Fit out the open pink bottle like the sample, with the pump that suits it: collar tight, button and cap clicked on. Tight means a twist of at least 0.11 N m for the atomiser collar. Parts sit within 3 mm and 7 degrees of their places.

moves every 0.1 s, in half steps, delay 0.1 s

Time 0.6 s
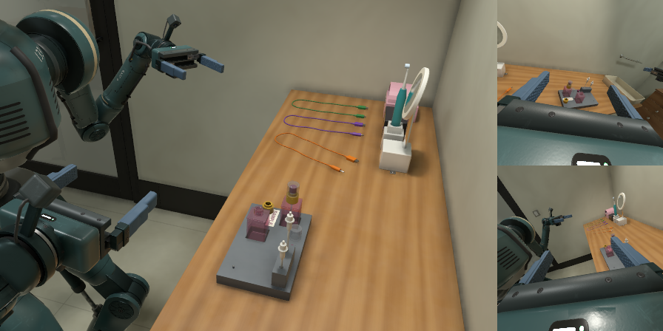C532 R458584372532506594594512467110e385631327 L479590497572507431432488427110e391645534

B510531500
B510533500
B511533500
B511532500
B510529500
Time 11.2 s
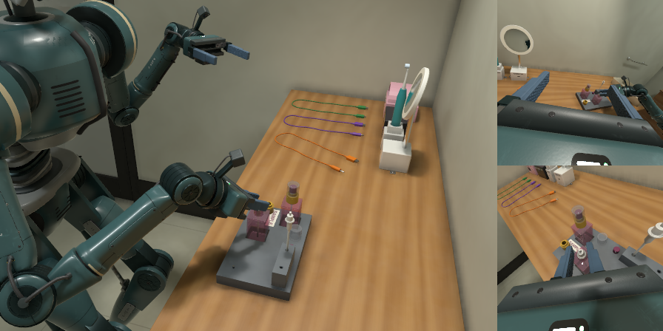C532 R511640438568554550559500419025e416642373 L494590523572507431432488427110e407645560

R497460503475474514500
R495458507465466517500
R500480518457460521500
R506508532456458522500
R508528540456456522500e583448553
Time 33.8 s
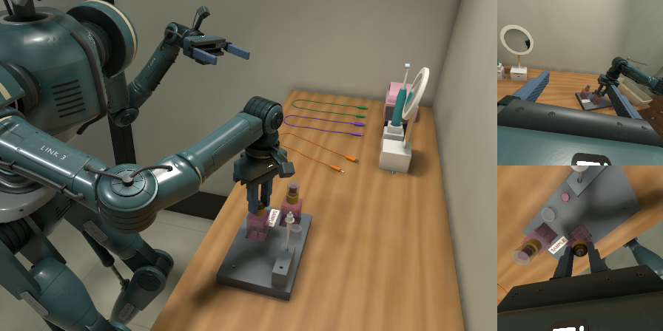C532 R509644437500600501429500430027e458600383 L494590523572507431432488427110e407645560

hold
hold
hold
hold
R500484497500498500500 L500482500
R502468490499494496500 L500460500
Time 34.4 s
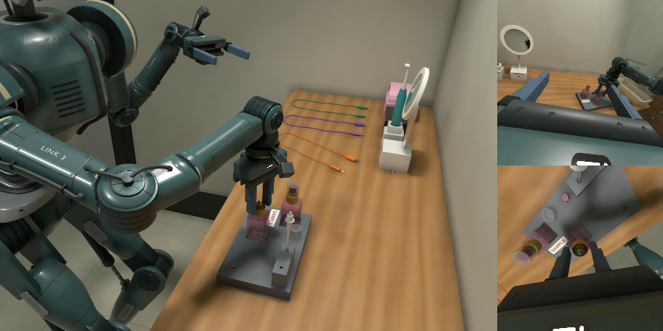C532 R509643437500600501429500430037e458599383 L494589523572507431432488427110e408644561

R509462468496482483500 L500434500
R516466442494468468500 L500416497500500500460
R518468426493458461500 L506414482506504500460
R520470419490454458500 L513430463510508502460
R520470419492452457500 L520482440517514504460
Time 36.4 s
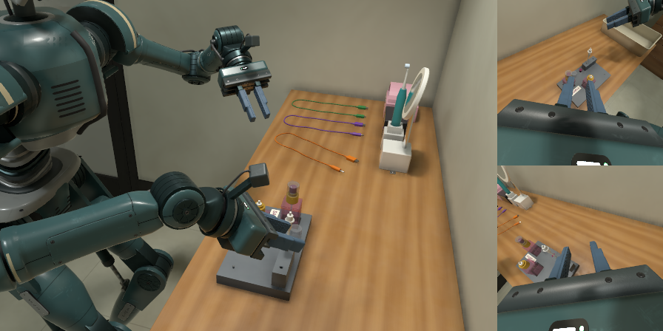C532 R521618385577555533539500408037e411592336 L513607465534558426407508464023e466613567

L523564419524518506500
L524564421525518505500
L524562421525518505500
L524562421524518506500
L527562421524518506500
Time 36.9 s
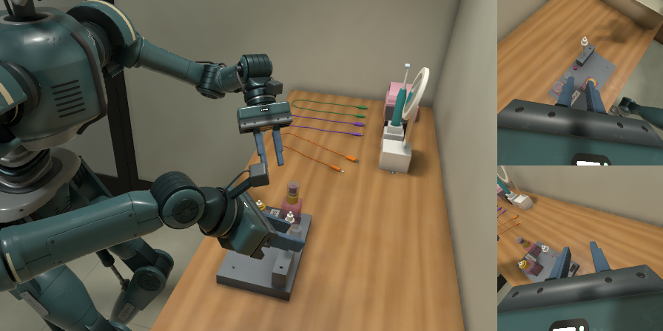C532 R521618385577555533539500408037e411592336 L519625443518576438402509483023e480614541

L527562421524518506500
L525562425524520506500
L522566434528522508500
L516560452528520508500
L507546475524518506500
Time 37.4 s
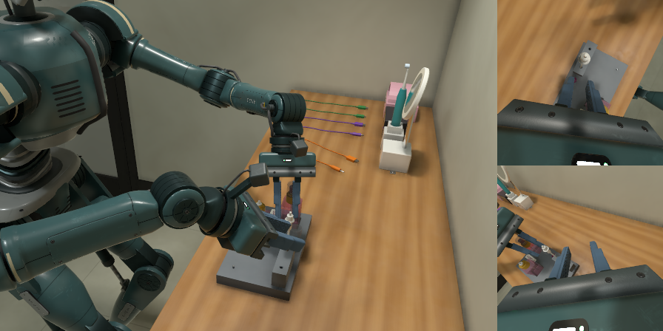C532 R521618385577555533539500408037e411592336 L526644423500591459400502506023e485605506

L503530495517512504500
L500514500508506501500
L500504500
hold
hold
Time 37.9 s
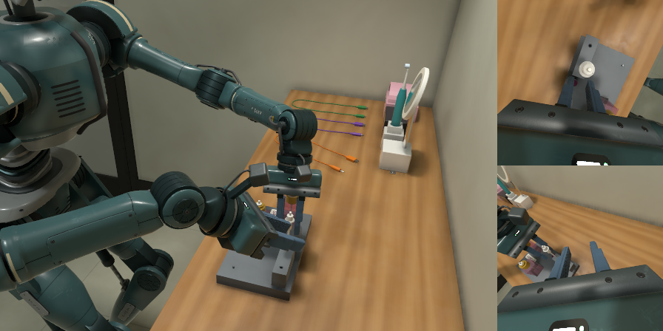C532 R521618385577555533539500408037e411592336 L527648422496594467401500512023e484602500

hold
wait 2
L505514503
L510528505
L510544505
L508552503498500501500
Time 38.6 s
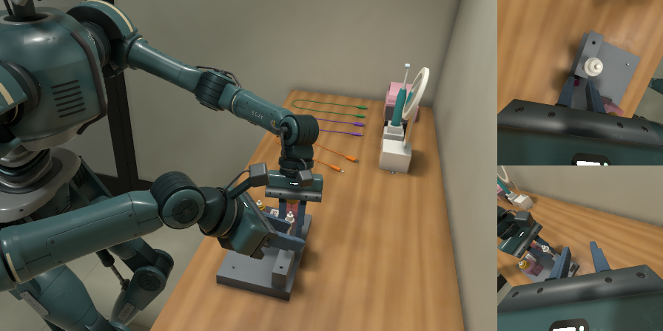C532 R521618385577555533539500408037e411592336 L528652423496594466401500512023e484603500

L507548502
L504534502
L500516500
hold
L500500500
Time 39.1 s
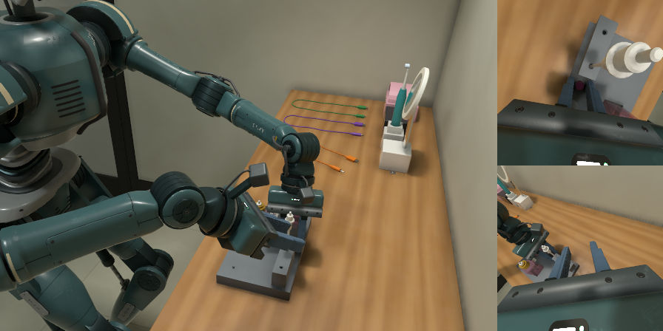C532 R521618385577555533539500408037e411592336 L529661423496594466401500512023e482607498

hold
L500500500500498500494
hold
hold
hold
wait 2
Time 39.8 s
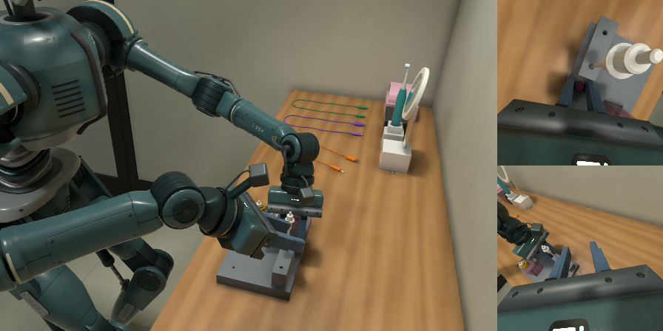C532 R521618385577555533539500408037e411592336 L529661423496594466401500511023e482607498

L500500500500502500494
hold
L500500500500500500500
hold
L500500500500500500495
L500500500500500500504
hold
L500498500
L498482501
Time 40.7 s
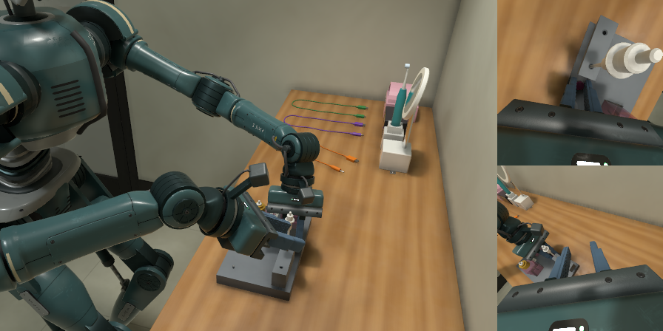C532 R521618385577555533539500408037e411592336 L529661423496594466401500511015e482607498

L497462505
L486440517e510498533
L472426532e515500554
L458424547
L449428554503500500500
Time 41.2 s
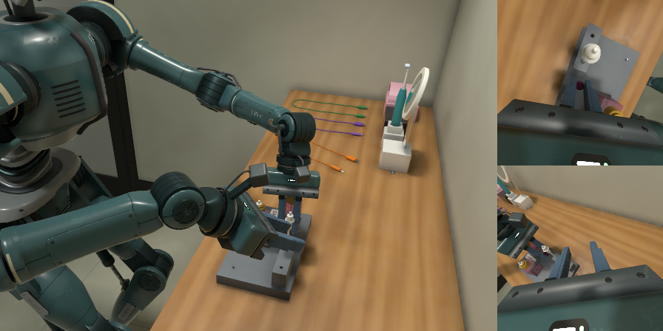C532 R521618385577555533539500408037e411592336 L526649427496594466401500511015e485606506

L448434556
L452444552
L465474539
L477504522
L489512509
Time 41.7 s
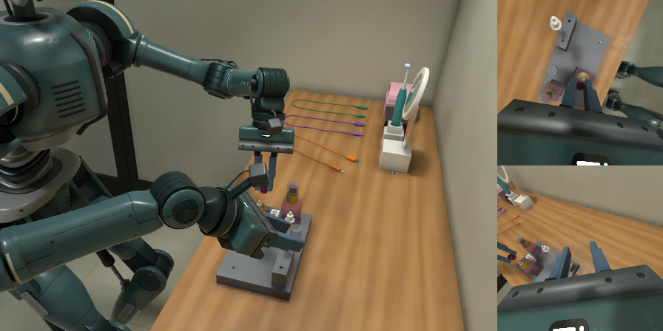C532 R521618385577555533539500408037e411592336 L513634440497594466401500511015e486605522

L497504503
hold
hold
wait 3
L501506492
L500510484
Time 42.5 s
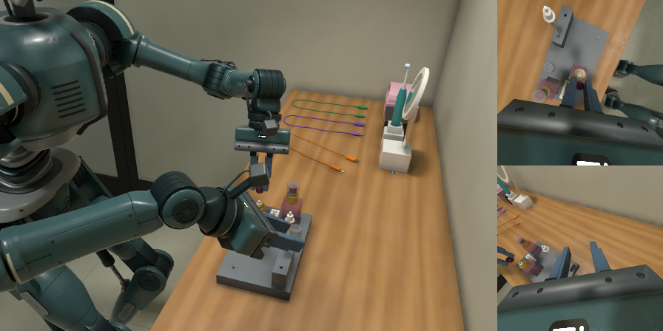C532 R521618385577555533539500408037e411592336 L512635440496594467401500511015e486606523

L498510483
L500508484
L501508489
L500506494
L500506497
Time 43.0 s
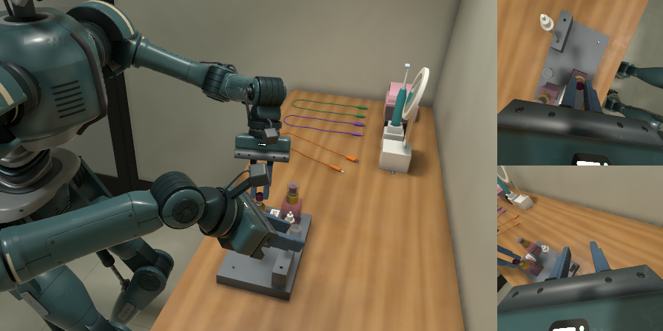C532 R521618385577555533539500408037e411592336 L512638437496594467401500512015e486607521

L499506498
L500508500
L500510500
hold
hold
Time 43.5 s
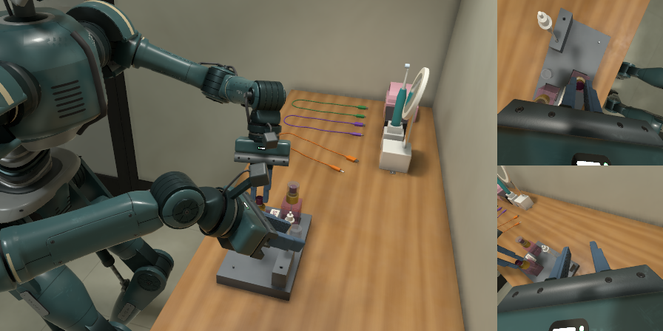C532 R521618385577555533539500408037e411592336 L512640437496594467401500512015e486608520

hold
hold
L500506500
L500510500
L500512500
L500516500
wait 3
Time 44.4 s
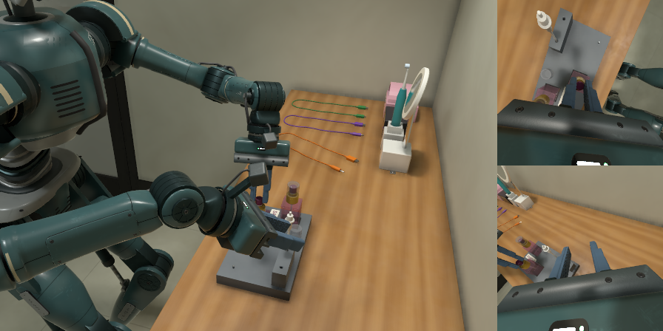C532 R521618385577555533539500408037e411592336 L512640437496594466401500512015e485608521

L500510500
L500504500
L500500500
L500496500
hold
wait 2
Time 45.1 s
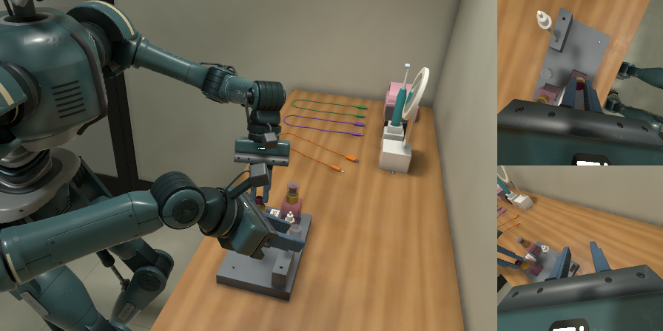C532 R521618385577555533539500408037e411592336 L512640437496594467401500511015e486608521

hold
L500500500
L500502500500500500510
hold
L501502502
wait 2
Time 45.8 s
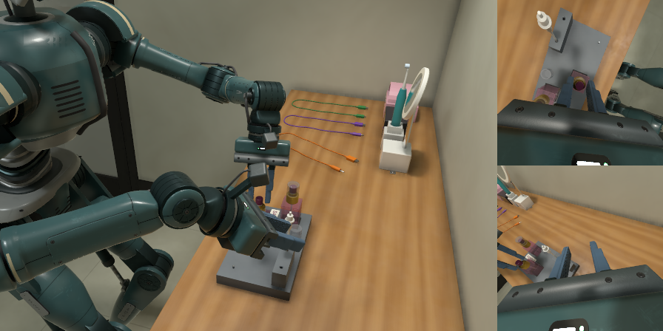C532 R521618385577555533539500408037e411592336 L512640437496594467401500511025e486608521

hold
R503504519497498505500 L502484506499498498500
R507510539493496514500 L506466516493492498500
R514516565488494523500 L515458545483478496500
R518522585484492530497 L525460571474466494500e478524596
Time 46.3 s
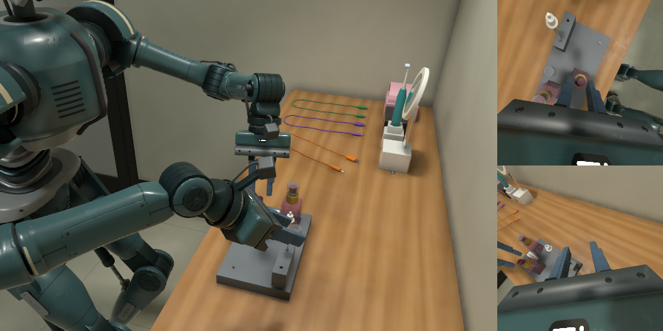C532 R522619390572562532541500409037e415592337 L513635439499593463400501507025e486607523

R519522598482492534500 L531464587467458492500
R520522599482492534500 L535466592464454492500
R518522601480492535500 L534466595462454490500
R517524599482492537500 L536466596462454490500
R516528598482492537500 L533466593464456492500
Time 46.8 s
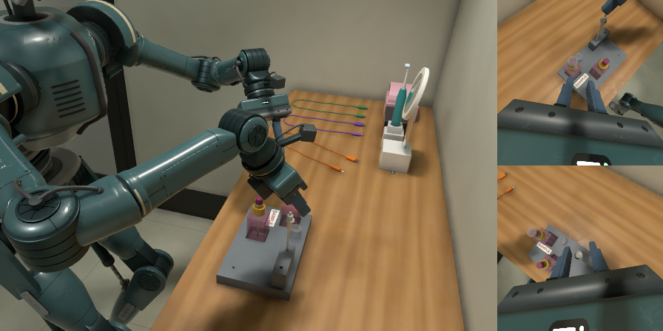C532 R527625417545586524549499413034e442590354 L521625464527576441407506465025e475613553

R515536590482490534500 L532468586469460492500
R509556566485492529500 L524476567476470494500
R503574537490494522500 L517484544483480496500
R501568513493496514500 L509492519492488497500
R500548503495498507500 L502498506
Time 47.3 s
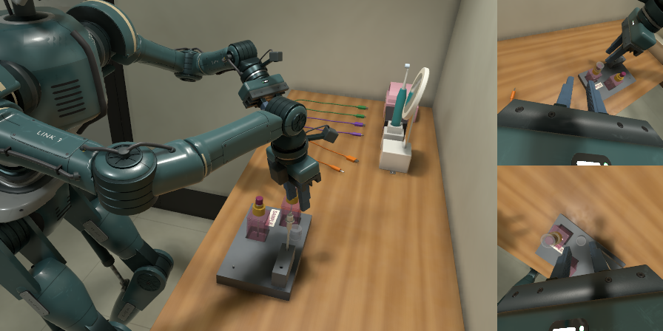C532 R530640435518597514555501417034e460589380 L527618482550559436421500439025e459613573

R500524500 L500500500500500500500
hold
R500500500
hold
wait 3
R500510500
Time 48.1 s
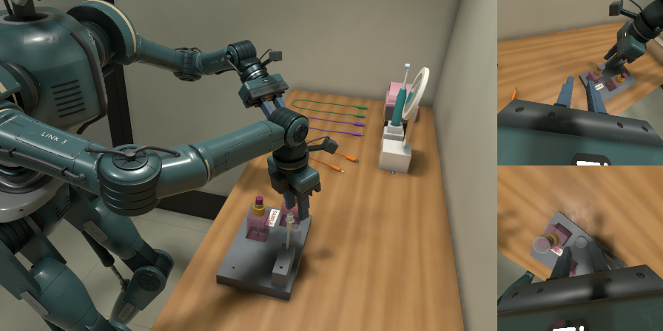C532 R530644435517598512555501417034e460591383 L528618483550559436421500438025e459613573

R500522500
R500536500
R500544500
R500548500
R500546500
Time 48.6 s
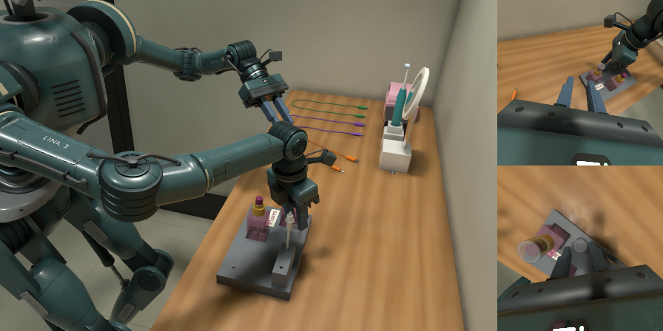C532 R530653435517598512555501417034e460595384 L528618482550559436421500438025e459613573

R502534499500502500500
R500524500
R500512500500500500500
hold
hold
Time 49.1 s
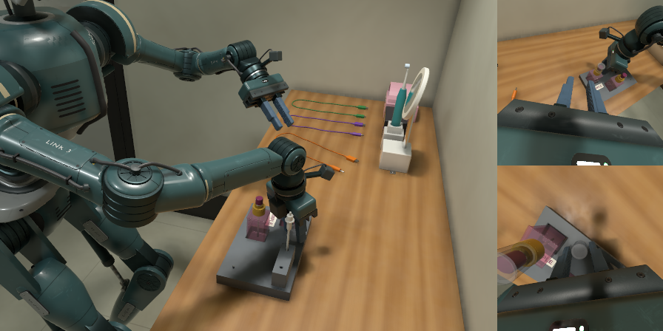C532 R530660435517598512555501416034e459598385 L528618482550559436421500438025e459613573

R500498500500500500492
hold
R500500500
R500500500500500500492
hold
R500500500500500500492
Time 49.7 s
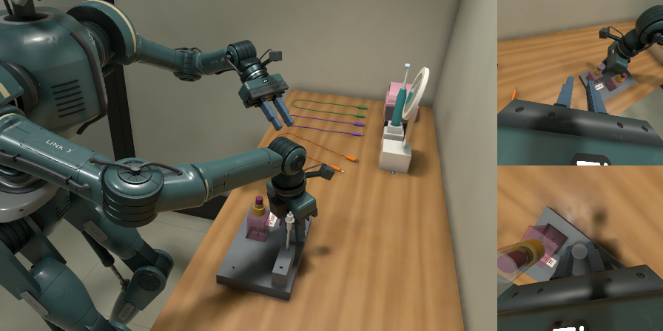C532 R530660435517598512555501416026e459598385 L528618482550559436421500438025e459613573

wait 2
R500484500
R500464500
R500440500
R497424500
R476420500
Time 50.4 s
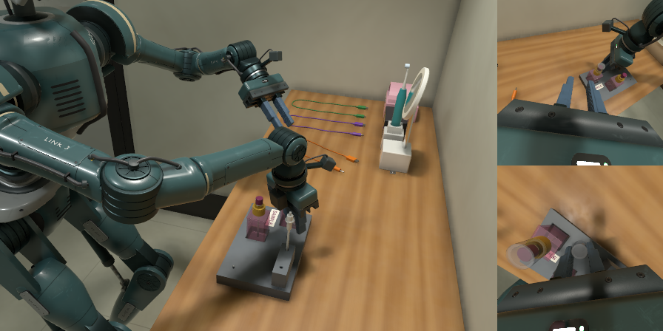C532 R530652435517598512555501416026e460595384 L528618482550559436421500438025e459613573

R452426502
R432436501
R423446500501500502500
R422456501
R430466502
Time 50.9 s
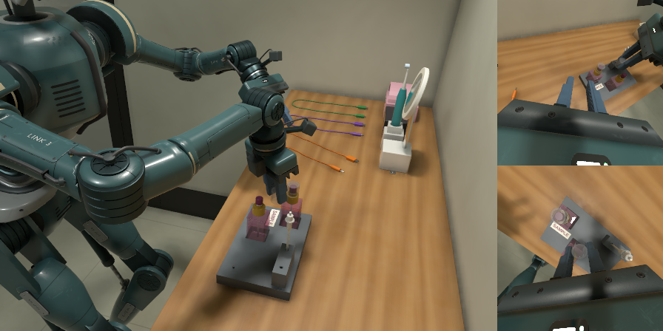C532 R516633435517598512555501417026e456587372 L528618482550559436421500438025e459613573

R453492501
R477516501
R491520502
hold
hold
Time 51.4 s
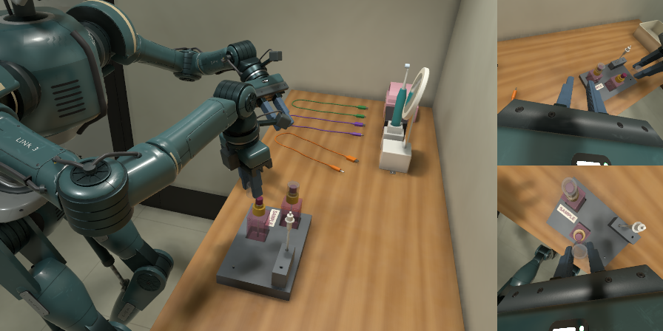C532 R505632435517598512555501417026e453587367 L528618482550559436421500438025e459613573

hold
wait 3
R510504505
R516510510
R518516511499500498500
R516520510
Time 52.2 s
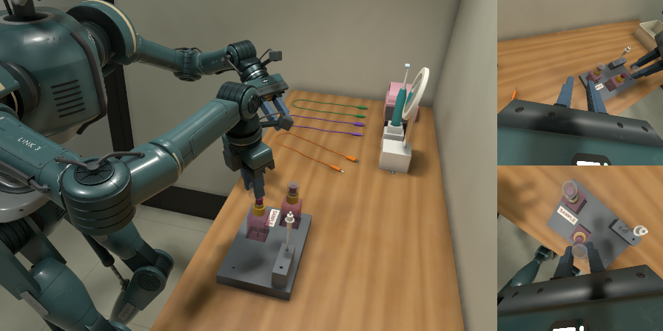C532 R507633436516598512555501417026e454588369 L528618482550559436421500438025e459613573

R510522505
R503522500
R500518500
R500512500
R500510500
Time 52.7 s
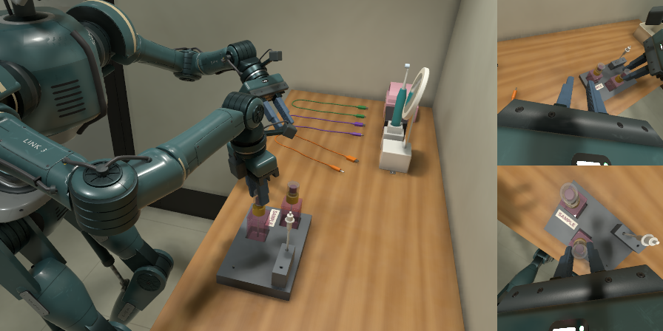C532 R509638437517598512555501417026e455590370 L528618482550559436421500438025e459613573

R500508500
R500506500
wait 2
R500508500
R500512500
R502518499
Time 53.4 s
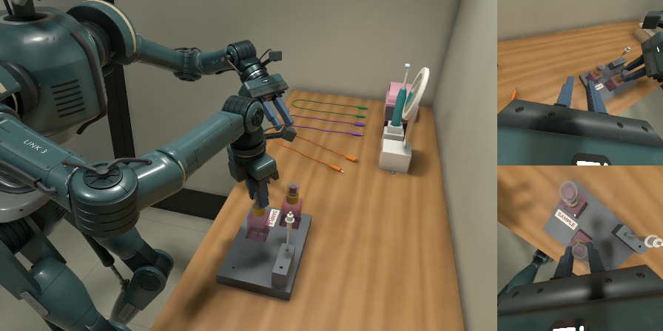C532 R509640437517598512555501417026e454591370 L527618482550559436421500438025e459613573

R502518499
R502520499
R502522499
R502524499
hold
L503502500
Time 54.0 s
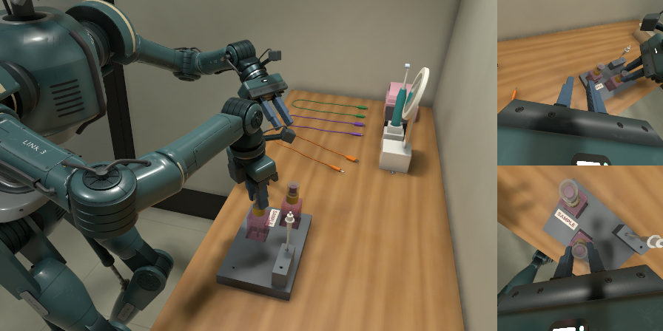C532 R509641437518598512555501417026e454591371 L527618483550558436421500438025e459613573

hold
R502522499
R502516499
R502508499
R502502499
R502494499
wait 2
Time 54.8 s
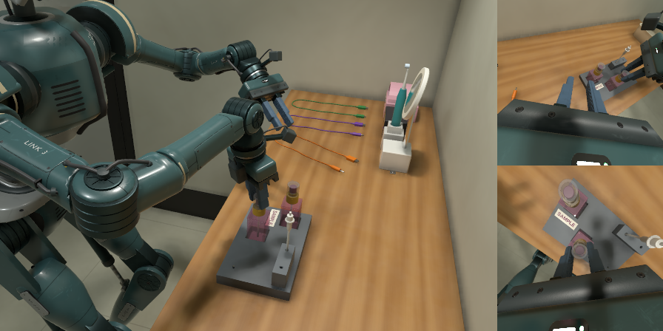C532 R509640437517598512555501417026e454591371 L528618483550559436421500438025e459613573

hold
R500500500
R500502500502500499512
hold
hold
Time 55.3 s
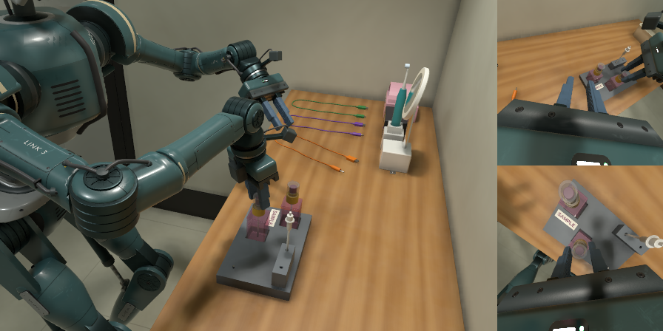C532 R509640437517598513555501417036e454591370 L528618483550559436421500438025e459613573

hold
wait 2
R500484500
R499466498
R496442493
R493426480
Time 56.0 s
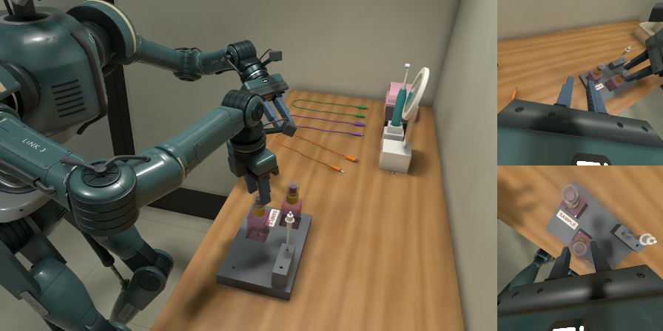C532 R509633436518598513555501417038e454588369 L528618483550559436421500438025e459613573

R483426459
R475436440
R471444433
R473450439
R479464455
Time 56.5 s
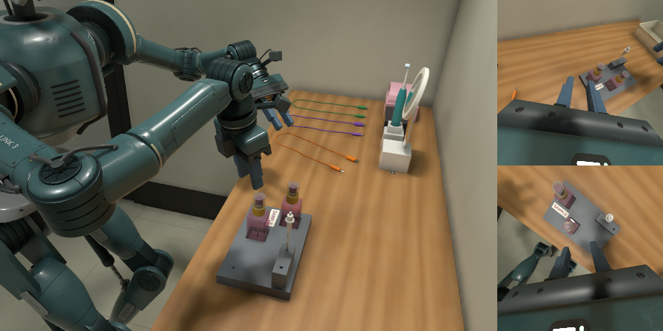C532 R503616422518598513555501417038e447580358 L527618482550559436421500438025e459613573

R487478469
R494488484
hold
hold
hold
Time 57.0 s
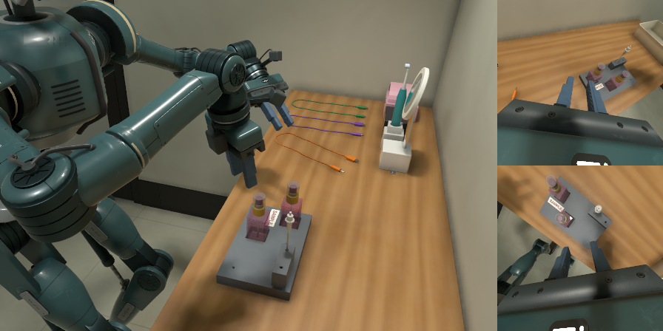C532 R501612417518598513555501417038e444579355 L527618483550559436421500438025e459613573

hold
hold
hold
hold
hold
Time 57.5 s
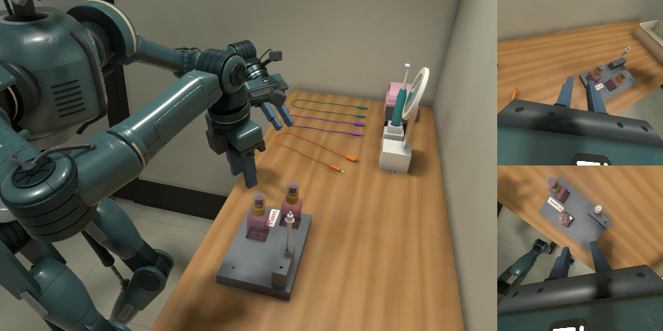C532 R501613417517598513555501417038e444579355 L528618483550559436421500438025e459613573

hold
hold
hold
hold
hold
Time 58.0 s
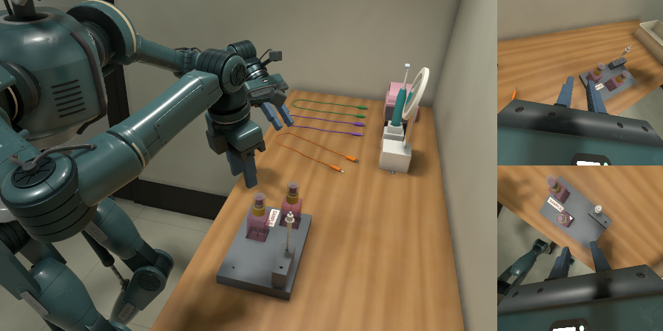C532 R501613417517598513555501417038e444579355 L528618483550559436421500438025e459613573

done
